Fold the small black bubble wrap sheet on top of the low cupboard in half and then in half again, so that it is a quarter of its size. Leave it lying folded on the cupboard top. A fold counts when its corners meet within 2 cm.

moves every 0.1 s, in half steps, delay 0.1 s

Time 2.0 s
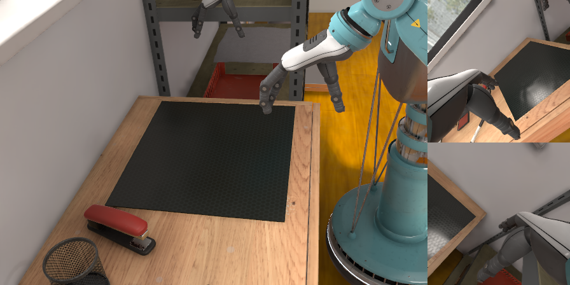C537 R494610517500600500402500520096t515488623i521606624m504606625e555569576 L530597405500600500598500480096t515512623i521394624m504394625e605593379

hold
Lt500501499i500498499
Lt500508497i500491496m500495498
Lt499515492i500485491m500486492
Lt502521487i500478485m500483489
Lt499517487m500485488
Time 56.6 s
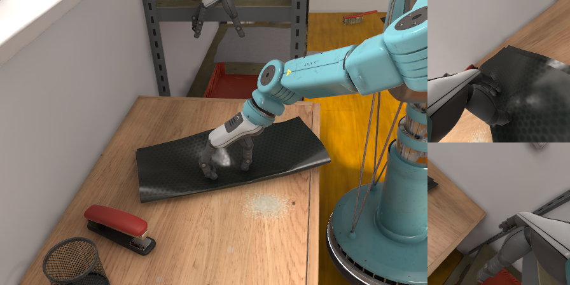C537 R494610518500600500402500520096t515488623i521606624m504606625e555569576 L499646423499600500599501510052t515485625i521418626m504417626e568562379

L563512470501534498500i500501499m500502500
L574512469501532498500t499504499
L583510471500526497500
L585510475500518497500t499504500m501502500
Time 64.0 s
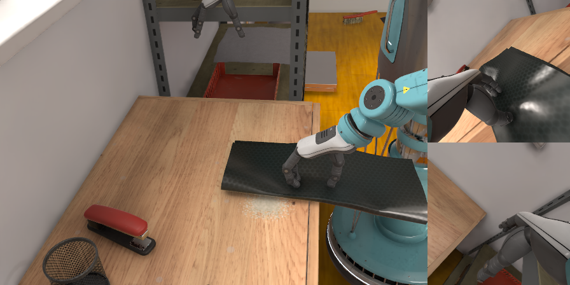C537 R494610518500600500402500520096t515488623i521606624m504606625e555569576 L538646411498600500598502480052t515487624i521420625m504420625e608554369

L507514495504498517500e537528503
L508514494504500520500i500500501e552540507
L510516495505500522500i500499501e563550512
L508516497505498525500e548540512
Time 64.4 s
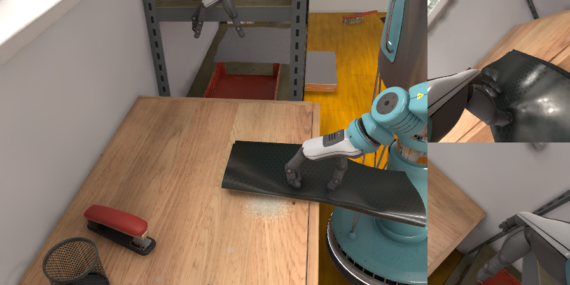C537 R494610518500600500402500520096t515488623i521606624m504606625e555569576 L539647411484599503597516480051t515487624i521420625m504420625e619562370

L508520491502496520500m500501501e502506501
L505518494501498517500e455472488
L503516497504500517500e432468487
L503516500507500516500e430478490
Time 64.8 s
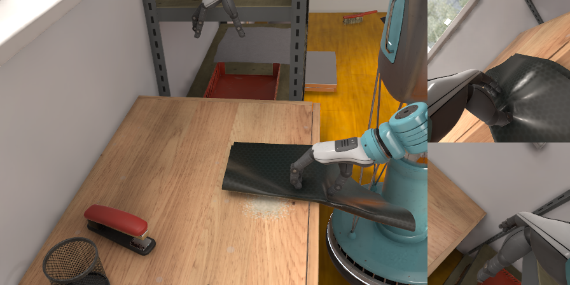C537 R494610518500600500402500520096t515488623i521606624m504606625e555569576 L539648410468595505593532481053t515487624i521419626m504419626e615560370

L503518500506500521500e416488494
L503518500506500524500e402502498
L502518501506502524500i499501500e407512505
L502516501506502521500
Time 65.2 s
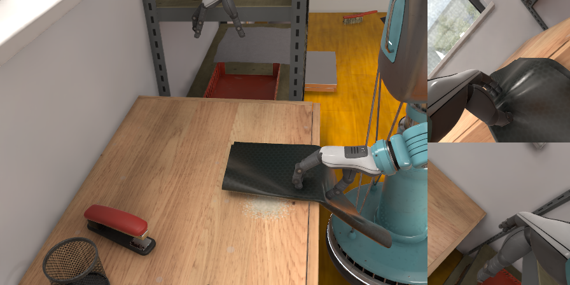C537 R494610518500600500402500520096t515488623i521606624m504606625e555569576 L539650410452587509586549483053t515487624i521419626m504419626e598559369

L500514500503500515500m500502500
L499512502502500510500
L499510502502500504500
Lm500503500
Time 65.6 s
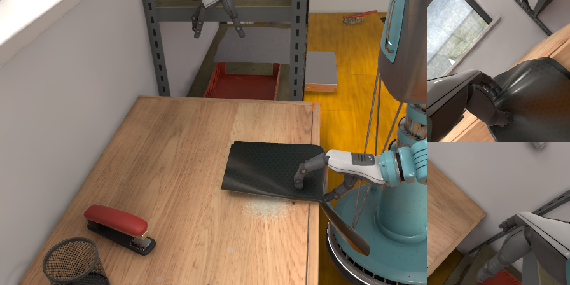C537 R494610518500600500402500520096t515488623i521606624m504606625e555569576 L539651411442580512579560484053t515487624i520419626m504419626e589563371

Li501502499
Lm501503499
hold
hold
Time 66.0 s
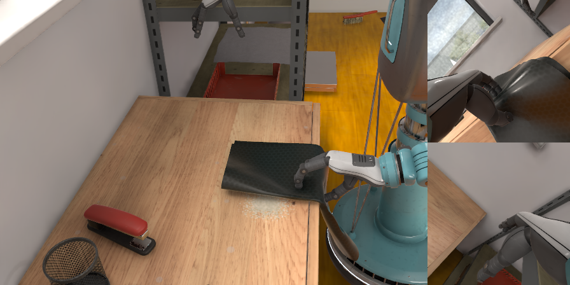C537 R494610518500600500402500520096t515488623i521606624m504606625e555569576 L539651411442580512579560484053t515487624i521419625m504419625e589563371

L501506498499500502500m500504500
L501508498500500506500i500502501
L500510500502500507500
L500510500502500507500i500503501
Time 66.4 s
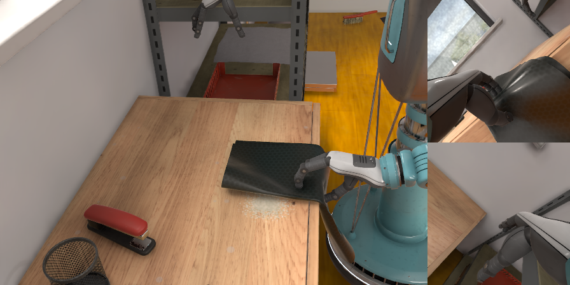C537 R494610518500600500402500520096t515488623i521606624m504606625e555569576 L539651411439578513577562484053t515487624i521419625m504419625e586565372

L498510499501500508500
L498510499501500508500e481524510
L498510499501498508500e488524508
L498510499501498508500m501505500e488522508
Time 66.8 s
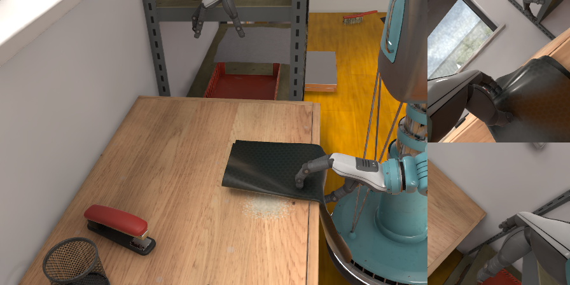C537 R494610518500600500402500520096t515488623i521606624m504606625e555569576 L539652411433573514572568485054t515487624i521419626m504419625e582569374

L497510500500500506500
L497508500i500503499
Lt501498500
hold
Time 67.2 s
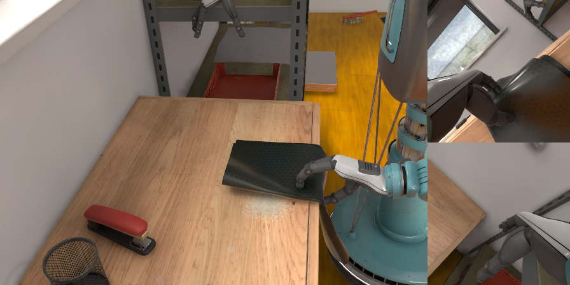C537 R494610518500600500402500520096t515488623i521606624m504606625e555569576 L539652411430570514569571486054t515488624i522419625m504419625e581571374

Lm500505499
Lt501497500
hold
Lt500495500i500506500m500502499
L494506500i500505500m500501500
Li500501500m500501500
L496504499t501498500m500501500e507502498
L497502500t501492500i499506500m500503500e508498497
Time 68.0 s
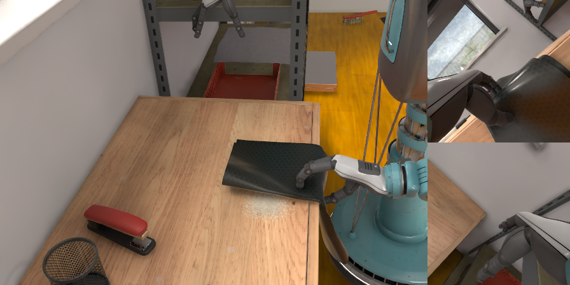C537 R494610517500600500402500520096t515488623i521606624m504606625e555569576 L539652411431571514569571486054t515487624i522419625m504418625e582571374

L498500499t501485498i499510499m500505499e507500498
L498500499t501483498i499512499m500506499e507500498
L498500499t501484498i500511499m500506499
L498500499t501485498i500511499m500506500
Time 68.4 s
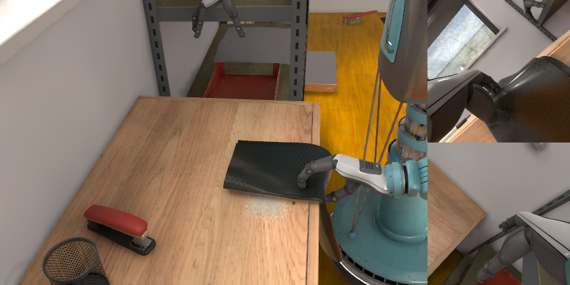C537 R494610517500600500402500520096t515488623i521606624m504606625e555569576 L540652411431571514569571486045t515482624i521423625m504421625e584570373

L498500499t501486498i500511499m500506500
L498500499t501486498m500506500
L497500500t501486497i499510498m500506499
L497500500t501486497i499510498m500506499e507500498
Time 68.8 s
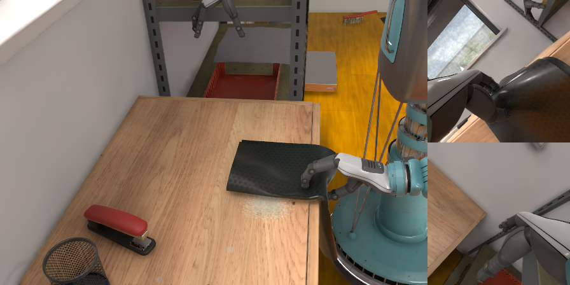C537 R494610517500600500402500520096t515488623i521606624m504606625e555569576 L541651410431571514569571486036t515477624i521427625m504425625e584569373

L497500500i500510498e510500498
L498500499t501487498i500509499
L498500499i500509499m500505500
L497500497t501489498
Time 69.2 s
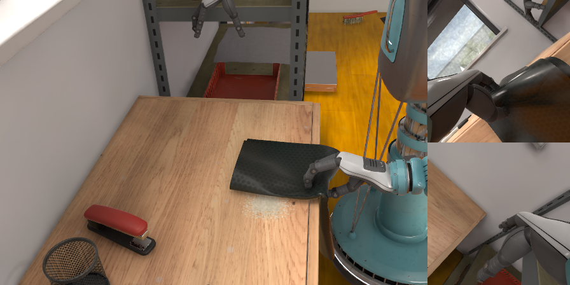C537 R494610518500600500402500520096t515488623i521606624m504606625e555569576 L541650410431571514570570486027t515472623i521431625m504429624e586569372

L497500497t501489497i500508498m500505499
L498500499t501488497i500508498m500505499
L497500500i500508498
L497498500
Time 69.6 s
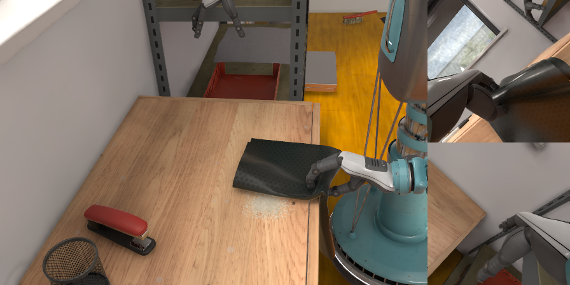C537 R494610517500600500402500520096t515488623i521606624m504606625e555569576 L542650410431571514570570486020t515468623i521435624m504433624e587568372

L498498499m500503500
L498498499t501491498i499506499m500503500
L498498499t501491498
L498498499i500506499m500503499
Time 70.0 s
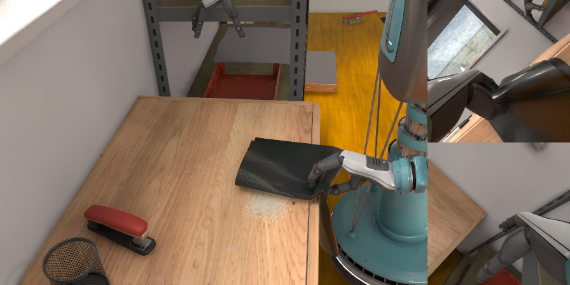C537 R494610517500600500402500520096t515488623i521606624m504606625e555569576 L542649410431571514570570486015t515466622i521438624m504435624e587568372

L500496500t501491498i500506499m500504499
L501496498i500506499
L503494497t501491498
Li500505499m500503500
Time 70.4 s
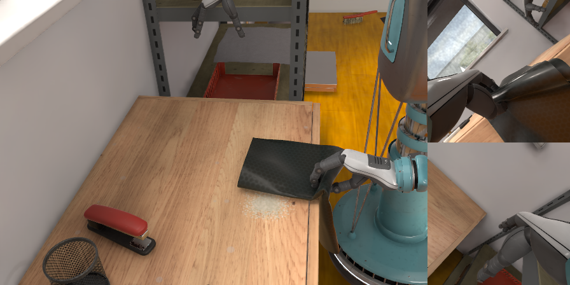C537 R494610517500600500402500520096t515488623i521606624m504606625e555569576 L543648410431571514570570486010t515464622i521441624m504437624e588567372

Lt501491497i500506498m500504499
hold
Lt501491497m500504499
hold
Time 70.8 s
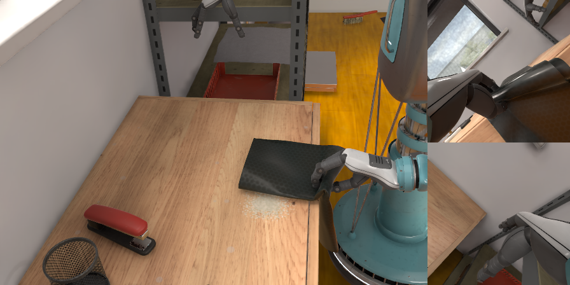C537 R494610517500600500402500520096t515488623i521606624m504606625e555569576 L543648410431571514570570486008t515463622i521441624m504438624e588566372

hold
Li499506498
Lt501490497
L500498500
L503484500502500504500
L508466499502500507500
L511444499504500511500m501504499
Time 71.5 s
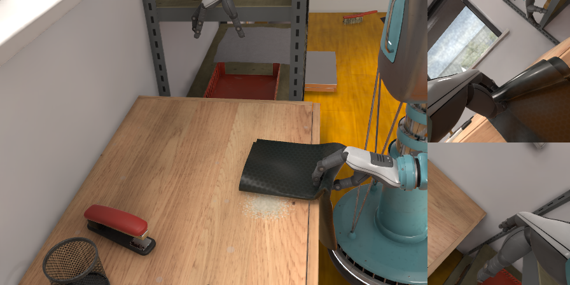C537 R494610517500600500402500520096t515488623i521606624m504606625e555569576 L544644410429569515568572486008t515463622i521441624m504438624e589564371

L511426496503500515500i500507498
L504412498503500521500
L494406500505500522500
L483406504506500524500t501490497
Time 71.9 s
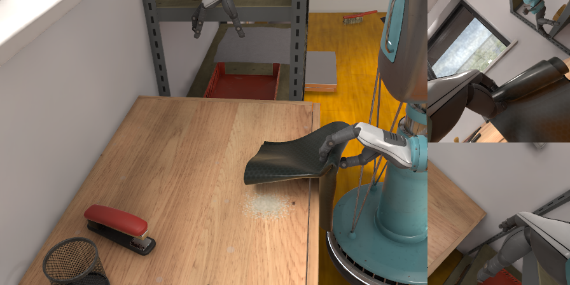C537 R494610517500600500402500520096t515488623i521606624m504606625e555569576 L545627409421559516558581488007t515462622i521441624m505439625e596554369

L472410505505500525500
L454422511505500522500m500504499
L435436518504500520500i500508498
L420450523503500515500t501490497
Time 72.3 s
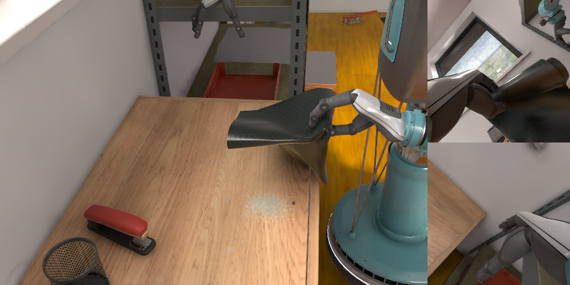C537 R494610517500600500402500520096t515488623i521606624m504606625e555569576 L535609412413545517545589491007t515462623i521441624m505440625e600548369

L414464527502500510500
L410482528t501489496i499509497m500504498
L406494530500500503500
L403500530
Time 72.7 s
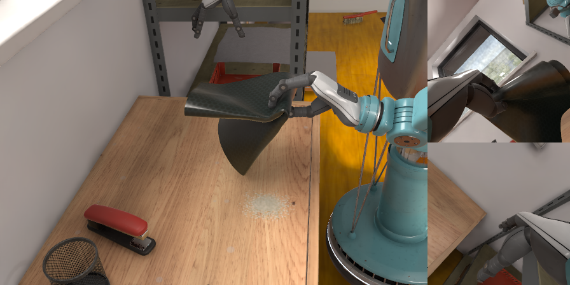C537 R494610517500600500402500520096t515488623i521606624m504606625e555569576 L516604418411541518540591492006t516462623i521442625m505440624e595553370

L406502530
L412502530m500504499
L418502528
L430502524
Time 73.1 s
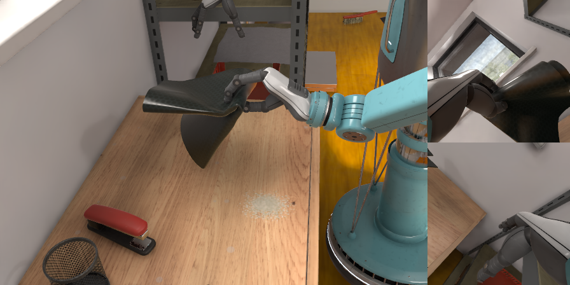C537 R494610517500600500402500520096t515488623i521606624m504606625e555569576 L497604424410540518540591492006t516462623i521442625m504441625e585561372

L442502519
L456500515
L470500511
L485502505
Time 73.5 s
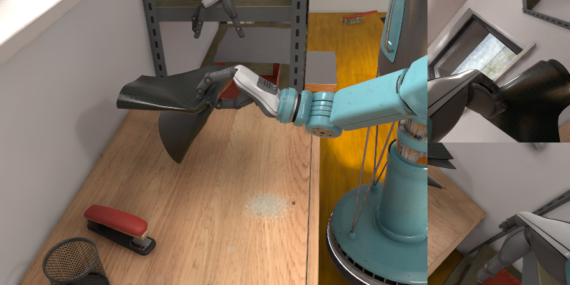C537 R494610517500600500402500520096t515488623i521606624m504606625e555569576 L487604427410541518540591492006t516462623i521442625m504441625e579565374

hold
L500500500
hold
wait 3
L501516498
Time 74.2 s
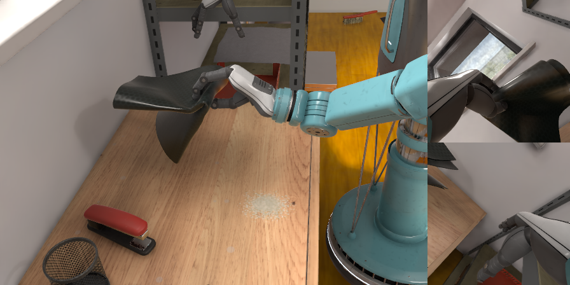C537 R494610517500600500402500520096t515488623i521606624m504606625e555569576 L486604428410541518540591492006t516462623i521442625m504441625e579565374

L506534500
L520550501500500497500
L537556503500500494500t501488496
L554554504499500492500
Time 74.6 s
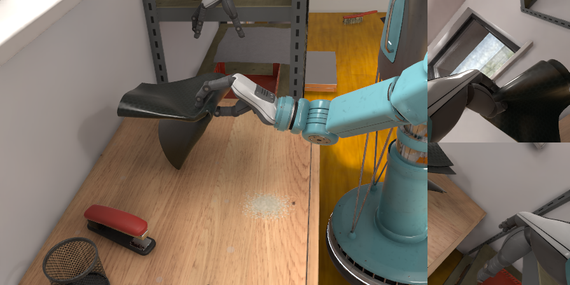C537 R494610517500600500402500520096t515488623i521606624m504606625e555569576 L489612427411542518541591492006t516462623i521442625m504441625e578569375

L562550508498500490500
L562554508497500485500
L556560508496500480500
L546564508495500475500
